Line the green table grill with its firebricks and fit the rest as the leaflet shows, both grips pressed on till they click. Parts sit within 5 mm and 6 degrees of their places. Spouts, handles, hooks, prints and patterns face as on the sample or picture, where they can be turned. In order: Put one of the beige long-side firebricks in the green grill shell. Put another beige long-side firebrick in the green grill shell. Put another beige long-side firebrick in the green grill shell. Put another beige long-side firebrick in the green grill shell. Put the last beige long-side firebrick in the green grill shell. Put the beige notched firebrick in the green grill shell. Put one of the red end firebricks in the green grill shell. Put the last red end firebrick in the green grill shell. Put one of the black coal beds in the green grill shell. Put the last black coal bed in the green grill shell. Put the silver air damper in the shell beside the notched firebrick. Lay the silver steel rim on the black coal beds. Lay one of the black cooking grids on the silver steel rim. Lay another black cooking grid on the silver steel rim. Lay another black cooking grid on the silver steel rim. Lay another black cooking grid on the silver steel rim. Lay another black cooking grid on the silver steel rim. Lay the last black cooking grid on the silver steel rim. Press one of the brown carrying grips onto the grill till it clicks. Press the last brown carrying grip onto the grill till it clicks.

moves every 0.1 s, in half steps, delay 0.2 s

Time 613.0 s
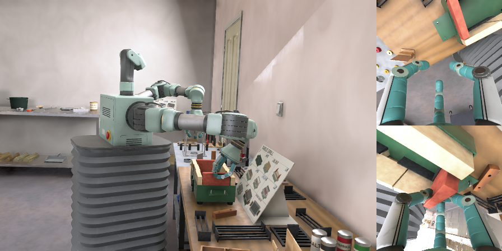C507 R535595595450587498505500400013t500478647i507508643m493508642e540532531 L512569701500600501507501400047t500532646i527484647m473484646e456507744

hold
hold
hold
R498500500t500525487i497487495m502487495
Rt500509497i499496499m501496499
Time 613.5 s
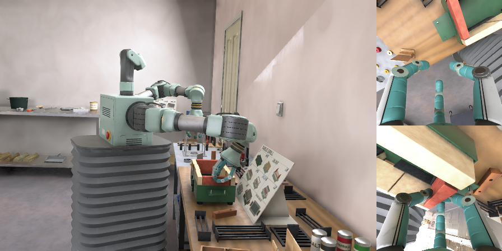C507 R535599595450587498505501400013t500478646i507508643m493508642e540534531 L512569701500600501507501400047t500532646i527484647m473484646e456507744

Rt500499500i501500500m499500500
Rt500497500i502501500m498501500
Rt500497499i504501500m497501500
Rt500497499i505501500m496501500
R496498500t500490500i517506503m484506503
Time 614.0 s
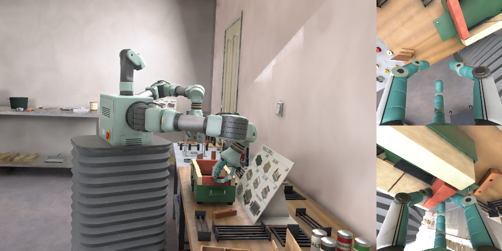C507 R536599595450587498505501400017t500475647i507509643m492509643e540534532 L512569701500600501507501400047t500532646i527484647m473484646e456507744

Rt500493500i516506503m484506503
Rt500497500i513505503m487505503
Rt500501500m493502502
Ri503501501
